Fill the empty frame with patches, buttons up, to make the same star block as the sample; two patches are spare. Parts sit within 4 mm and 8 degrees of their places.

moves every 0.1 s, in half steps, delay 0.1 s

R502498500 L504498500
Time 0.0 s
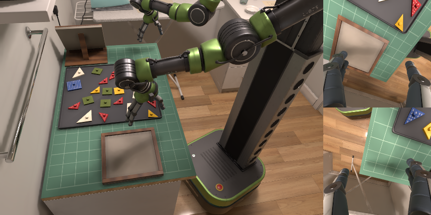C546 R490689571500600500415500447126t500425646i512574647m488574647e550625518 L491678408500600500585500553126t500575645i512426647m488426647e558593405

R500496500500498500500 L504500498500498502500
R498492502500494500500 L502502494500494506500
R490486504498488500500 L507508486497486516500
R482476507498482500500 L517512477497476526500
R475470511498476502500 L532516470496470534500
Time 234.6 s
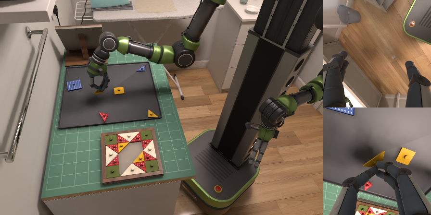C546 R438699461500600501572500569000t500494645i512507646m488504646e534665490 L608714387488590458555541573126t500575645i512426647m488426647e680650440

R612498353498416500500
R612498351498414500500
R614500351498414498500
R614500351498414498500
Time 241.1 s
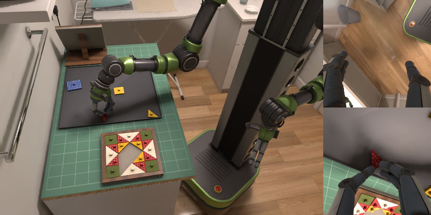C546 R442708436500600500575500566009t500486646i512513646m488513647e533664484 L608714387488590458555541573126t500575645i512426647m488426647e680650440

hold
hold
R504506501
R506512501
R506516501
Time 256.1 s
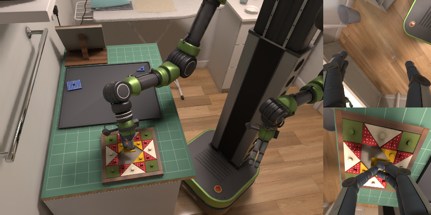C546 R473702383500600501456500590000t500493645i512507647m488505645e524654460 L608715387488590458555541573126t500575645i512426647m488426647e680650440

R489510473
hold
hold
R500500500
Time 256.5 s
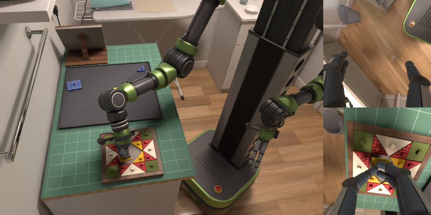C546 R471703378500600500456500590000t500493645i512507647m488505645e522652457 L608714387488590458555541573126t500575645i512426647m488426647e680650440

hold
hold
R502508502
R502516502
R504522503
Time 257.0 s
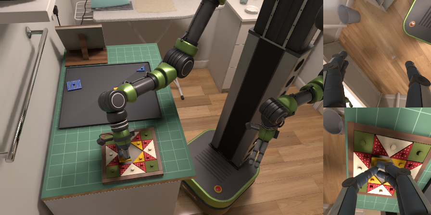C546 R471705378500600500456500590000t500493645i512507647m488505645e523652457 L608714387488590458555541573126t500575645i512426647m488426647e680650440

R502522500
R498518498
R495514495
R495508495
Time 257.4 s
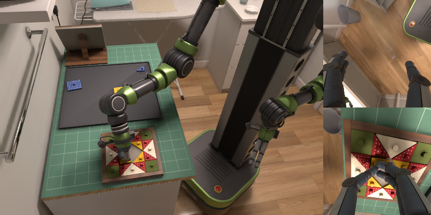C546 R471708378500600500456500590000t500493645i512507647m488505645e522652457 L608714387488590458555541573126t500575645i512426647m488426647e680650440

R496508497
Rt500501500i500498499m500501501
Rt500496500i500502499m500505501
Rt500493500i500506499m500508501
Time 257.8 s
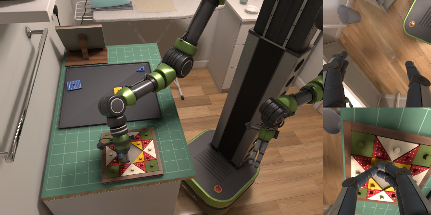C546 R470709377500600500456500590000t500493645i512507647m488506646e522652456 L608714387488590458555541573126t500575645i512426647m488426647e680650440

Rt500493501i500506500
hold
hold
Rt500499500
hold
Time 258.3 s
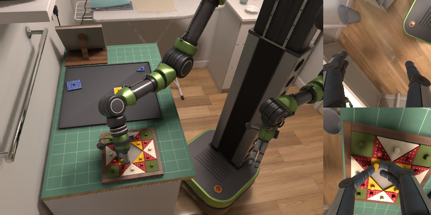C546 R470709377500600500456500590010t500486646i512513646m488513646e522652456 L608714387488590458555541573126t500575645i512426647m488426647e680650440

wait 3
R502498502
hold
hold
R502486502
R501474504
R496462509500502500500
R488456520500506500500
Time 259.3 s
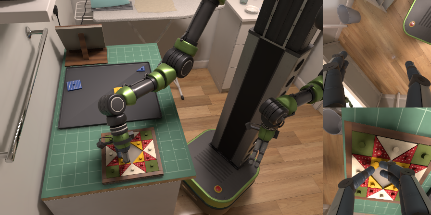C546 R470706378500600500456500590010t500486646i512513646m488513646e522652457 L608714387488590458555541573126t500575645i512426647m488426647e680650440

R474458542500514500500
R456462567500524500500
R437472596500536500500
R420480619500544500500
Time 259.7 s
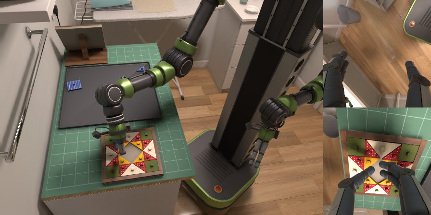C546 R464700386500600500466500594010t500486646i512513646m488513646e522654462 L608715387488590458555541573126t500575645i512426647m488426647e680650440

R409490633500550500500
R406494641500552500500
R403498644500554500500
R403498644502556500500
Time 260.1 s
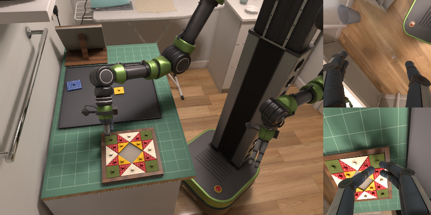C546 R450699407500600499494501600010t500486646i512513646m488513646e520657471 L608714387488590458555541573126t500575645i512426647m488426647e680650440

R405498645502556500500
R405498645502556500500
R403498644502556500500
R403498644500554500500
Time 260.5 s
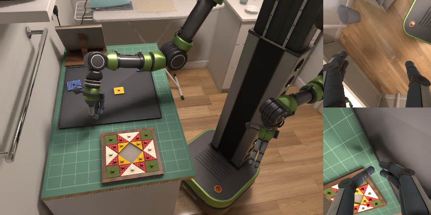C546 R434699430500600500524500597010t500486646i512513646m488513646e517657479 L608714387488590458555541573126t500575645i512426647m488426647e680650440

R403498644500554500500
R405500645502554502500
R403508644502554502500
R403516642502552502500
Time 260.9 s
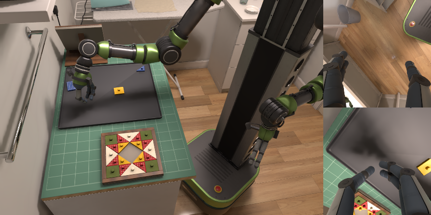C546 R418699453500600499552500586010t500486646i512513646m488513646e511655486 L608714387488590458555542573126t500575645i512426647m488426647e680650440

R406526641502550500500
R411530635502546500500
R419530623502542502500
R430526607502536502500
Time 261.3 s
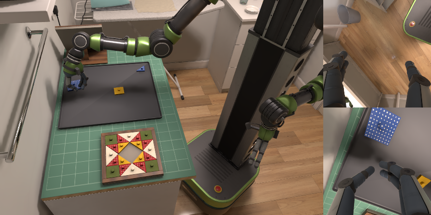C546 R403704474501600500572500569010t500486646i512513646m488513646e502650492 L608714387488590458555542573126t500575645i512426647m488426647e680650440

R445522583500528502500
R459518563502520502500
R474514542502514502500
R485508524
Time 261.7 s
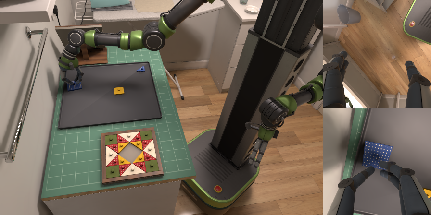C546 R395708486500600500581500559010t500486646i512513646m488513646e496644496 L608714387488590458555542573126t500575645i512426647m488426647e680650440

hold
hold
R502498502
hold
hold
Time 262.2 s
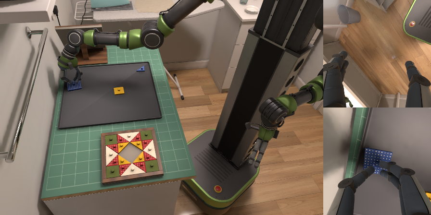C546 R394708488500600500582500557010t500486646i512513646m488513646e495644497 L608714387488590458555542573126t500575645i512426647m488426647e680650440

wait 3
R503496496
hold
hold
R504496499
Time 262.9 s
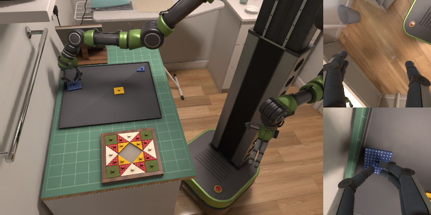C546 R394708487500600500582500557010t500486646i512513646m488513646e495644497 L608714387488590458555542573126t500575645i512426647m488426647e680650440

hold
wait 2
R504504501
R504512501
R504516501
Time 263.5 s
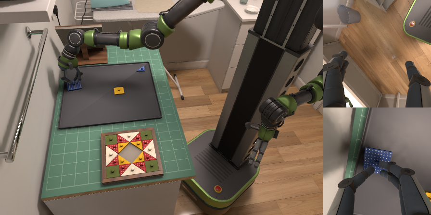C546 R395709487500600500582500558010t500486646i512513646m488513646e495644497 L608714387488590458555542573126t500575645i512426647m488426647e680650440

R504514501
hold
R502502500
hold
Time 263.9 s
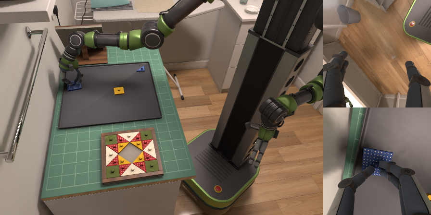C546 R395711488500600500582500558010t500486646i512513646m488513646e495644497 L608714387488590458555542573126t500575645i512426647m488426647e680650440

Rt500505500i500496500m500496500
hold
Rt500505500i500495500m500495500
Rt500506500i500495500m500495500
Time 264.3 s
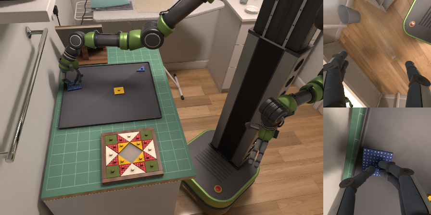C546 R395711488500600500582500558003t500490646i512510647m488510646e495644497 L608714387488590458555542573126t500575645i512426647m488426647e680650440

Ri500495500m500495500
Rt500502499i500499499m500500499
Rt500503497i500497498m500499498
Rm500499499
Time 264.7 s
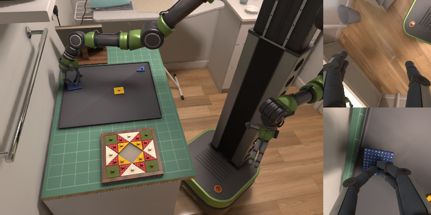C546 R395711488500600500582500557000t500494645i512508646m488506645e495644497 L608714387488590458555541573126t500575645i512426647m488426647e680650440

Rt500504499i500496499m500498500
Rt500504499
hold
R502494500
R502488500
R502472500
R502456500
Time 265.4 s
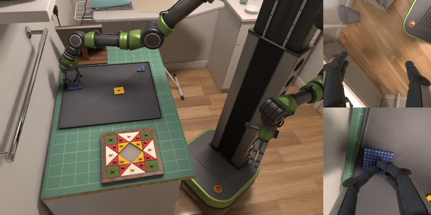C546 R395710488500600500582500558000t500494645i512508647m488505646e495644497 L608714387488590458555541573126t500575645i512426647m488426647e680650440

R504446499
R504448499
R504460499
hold
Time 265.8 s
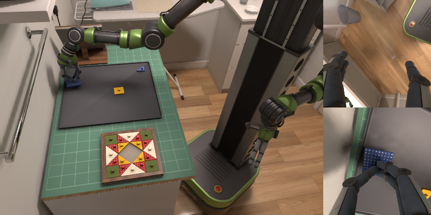C546 R395703488500600500582500557000t500494645i512508647m488505646e496645497 L608714387488590458555542573126t500575645i512426647m488426647e680650440

hold
hold
hold
R507488493
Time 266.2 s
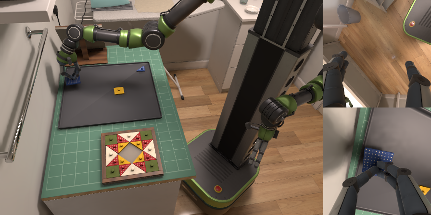C546 R395701488500600500582500558000t500494645i512508647m488505646e496645497 L608714387488590458555541573126t500575645i512426647m488426647e680650440

R516480483500498500500
R534480462500496500500
R553488439500492500500
R574494412500488500500
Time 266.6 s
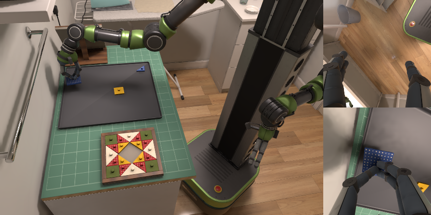C546 R399699483500600500581500559000t500494645i512508647m488505646e499648495 L608714387488590458555542573126t500575645i512426647m488426647e680650440

R590498393500486500500
R603498379500482500500
R608498372500480500500
R611498369498478498500
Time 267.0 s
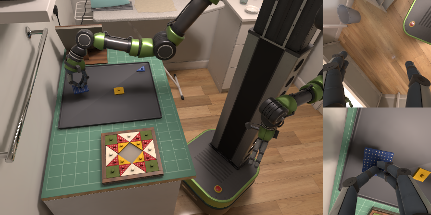C546 R413699465499600501575500566000t500494645i512508647m488505646e511656489 L608714387488590458555541573126t500575645i512426647m488426647e680650440

R611498369498478498500
R611498371498476498500
R611498371500476500500
R611498371500474500500
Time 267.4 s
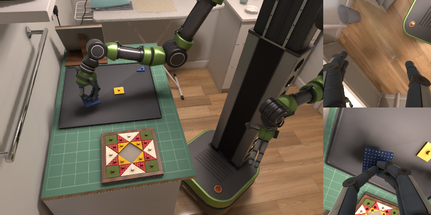C546 R430699444500600500566500575000t500494645i512508647m488505646e522661484 L608714387488590458555541573126t500575645i512426647m488426647e680650440

R611498371500474500500
R611498371498472498500
R611498371498472498500
R611498371498472500500
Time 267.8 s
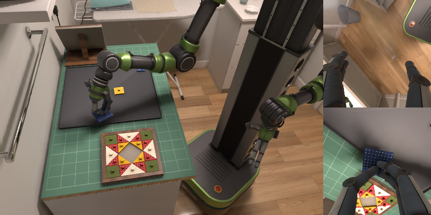C546 R447699423500600501555500584000t500494645i512508647m488505646e530663480 L608714387488590458555541573126t500575645i512426647m488426647e680650440

R611498371498472500500
R608500374498472500500
R603504379498472500500
R595510390498476500500
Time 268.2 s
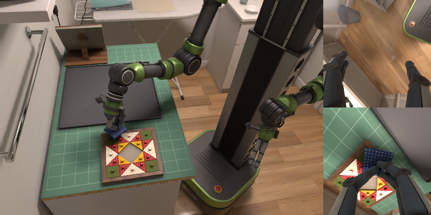C546 R464699403500600500541500591000t500494645i512508647m488505646e535663475 L608714387488590458555541573126t500575645i512426647m488426647e680650440

R582516404500480500500
R565518425500484498500
R549518444500488498500
R534514464498492500500
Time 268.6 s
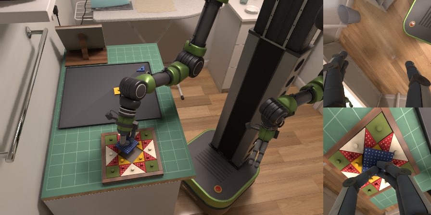C546 R476702389500600501532499595000t500494645i512508647m488505646e536662470 L608714387488590458555541573126t500575645i512426647m488426647e680650440

R521510478
R510506490498498500500
hold
hold
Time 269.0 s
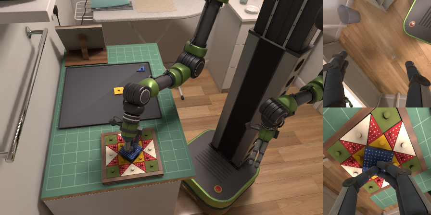C546 R478703386500600500530500595000t500494645i512508647m488505646e537662469 L608714387488590458555541573126t500575645i512426647m488426647e680650440

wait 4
R501498504
hold
R499498504
hold
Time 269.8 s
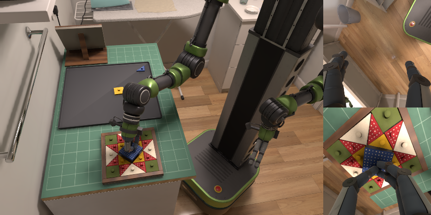C546 R478703387500600500530500595000t500494645i512508647m488505646e537662469 L608714387488590458555541573126t500575645i512426647m488426647e680650440

hold
R502498502
hold
R502502500
R504508499
R505512497
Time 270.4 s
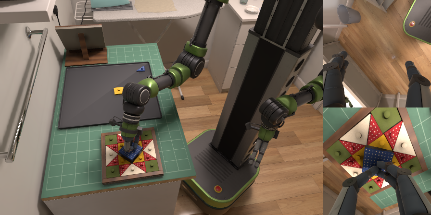C546 R478704387500600500530500595000t500494645i512508647m488505646e537662469 L608714387488590458555541573126t500575645i512426647m488426647e680650440

R504516499
R502516500
R502516502
R502514502
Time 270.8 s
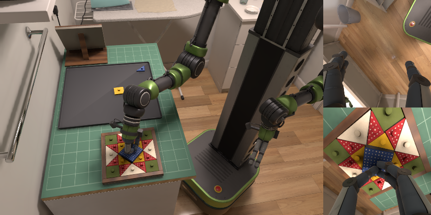C546 R478707386500600500530500595000t500494645i512508647m488505646e537662469 L608714387488590458555541573126t500575645i512426647m488426647e680650440

R501508504
R499504506
R498502508
hold
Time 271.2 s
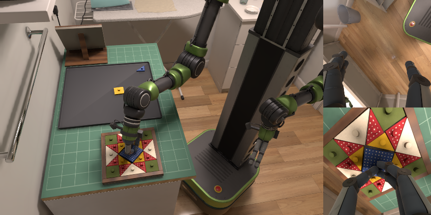C546 R478708387500600500530500595000t500494645i512508647m488505646e537663470 L608714387488590458555541573126t500575645i512426647m488426647e680650440

R501500506
R501502504
R502504500
hold
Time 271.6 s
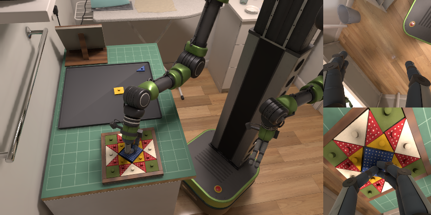C546 R478708387500600500530500595000t500494645i512508647m488505646e538663470 L608714387488590458555541573126t500575645i512426647m488426647e680650440

R502506498
Rt500502499i500496498
Rt500498500i500500499m500503500
Rt500493501i500503500m500506501
Rt500492501i500504500m500507501
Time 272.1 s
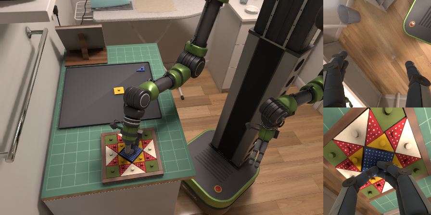C546 R478708387500600500530500595000t500493644i512509646m488507646e538663470 L608714387488590458555542573126t500575645i512426647m488426647e680650440

Rt500491501i500505500
Rt500494501i500505500
Rt500498501i500504501
Ri500503501m500501500
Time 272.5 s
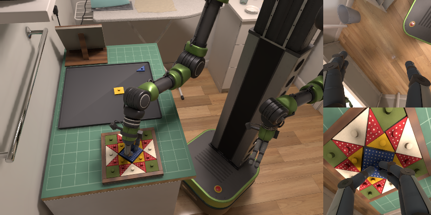C546 R478709387500600500530500595011t500485646i512514647m488512647e538663470 L608714387488590458555541573126t500575645i512426647m488426647e680650440

Rt500501500i500500501
Ri500499500
hold
hold
R501496504
R501492504
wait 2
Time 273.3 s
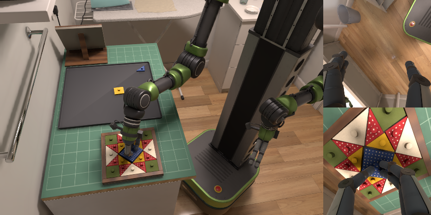C546 R478708387500600500530500595010t500486646i512514647m488513647e538663470 L608714387488590458555541573126t500575645i512426647m488426647e680650440

hold
Rt500505500i500495500m500495500
Ri500494500
Rt500505500i500494500m500494500
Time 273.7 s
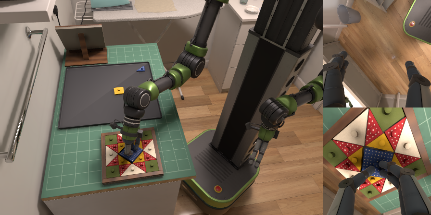C546 R478708387500600500530500595004t500489646i512511647m488510647e538663470 L608714387488590458555541573126t500575645i512426647m488426647e680650440

Rt500506500i500494500m500494500
Rt500503499i500498499m500498499
Rt500504498i500497498m500498498
hold
Rt500505498i500495498m500497499
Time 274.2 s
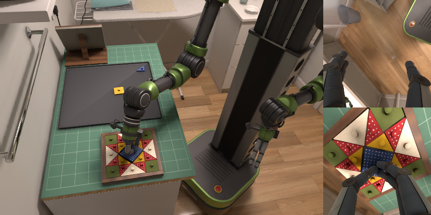C546 R478708387500600500530500595000t500494645i512508647m488505645e538663470 L608714387488590458555541573126t500575645i512426647m488426647e680650440

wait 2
R500500502
R497500504
R495500503
hold
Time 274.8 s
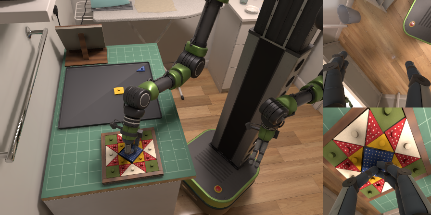C546 R478708387500600500530500595000t500494645i512508647m488504646e537663470 L608714387488590458555541573126t500575645i512426647m488426647e680650440

hold
hold
R500500502
hold
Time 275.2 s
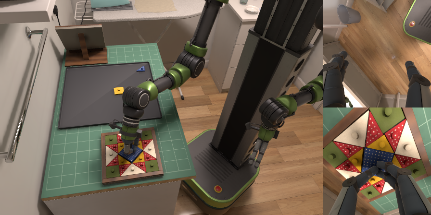C546 R477708387500600500530500595000t500494645i512508647m488504646e537663470 L608714387488590458555541573126t500575645i512426647m488426647e680650440

R502502500
R504504501
R504504499
R504504499
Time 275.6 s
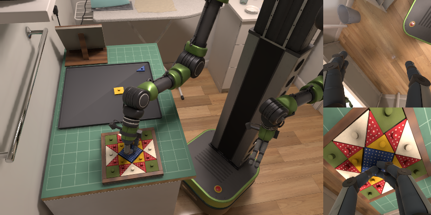C546 R478709387500600500530500595000t500494645i512508647m488504646e537663470 L608714387488590458555541573126t500575645i512426647m488426647e680650440

Rt500501499i500497499m500501500
R504502501t500496500i500502499m500505500
Rt500492501i500505500m500508501
Rt500492501i500506500m500508501
Ri500506501
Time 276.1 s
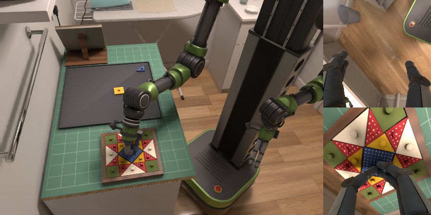C546 R478709387500600500530500595003t500489645i512510646m488509646e538663470 L608714387488590458555541573126t500575645i512426647m488426647e680650440

Ri500503500
Ri500501500
Ri500499500
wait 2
R502488500
R502478502
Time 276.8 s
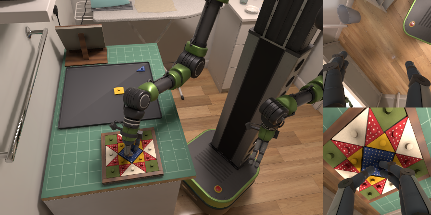C546 R478709387500600500530500595010t500485646i512513647m488513647e538663470 L608714387488590458555541573126t500575645i512426647m488426647e680650440

R500464510
R499456524500502500500t500496500i500504500m500504500
R496446550500506500500t500488500i500513500m500513500
R493440580500512500500t500480500i500521500m500520500
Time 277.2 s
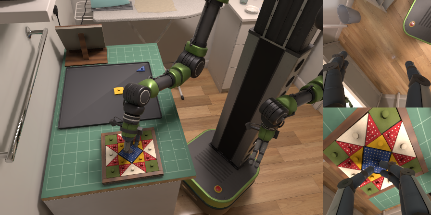C546 R478703389500600500531500595018t500482646i512516647m488517647e538663471 L608715387488590458555541573126t500575645i512426647m488426647e680650440

R490434614500518500500t500483500m500518500
R487430640500524500500
R486426654502528500500
R488426657502528500500
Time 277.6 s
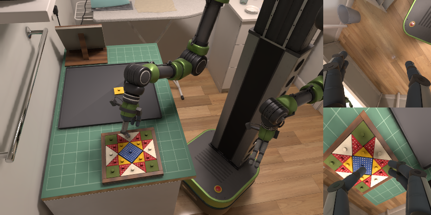C546 R476692409500600499541501591051t500465646i512534647m488534647e542666481 L608714387488590458555541573126t500575645i512426647m488426647e680650440

R488434644502528500500
R491446629502526498500
R492464602502522498500
R495480578502518498500
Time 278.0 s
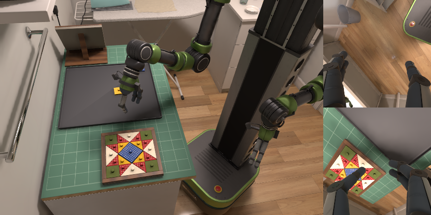C546 R474683430500600499554501584052t500465646i512534647m488535647e547668488 L608714387488590458555542573126t500575645i512426647m488426647e680650440

R496492552
R498498532
R499500516500504500500
hold
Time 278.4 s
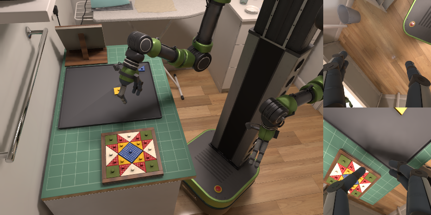C546 R473682437500600500558500581052t500465646i512534647m488535647e548668490 L608714387488590458555542573126t500575645i512426647m488426647e680650440

hold
hold
hold
hold
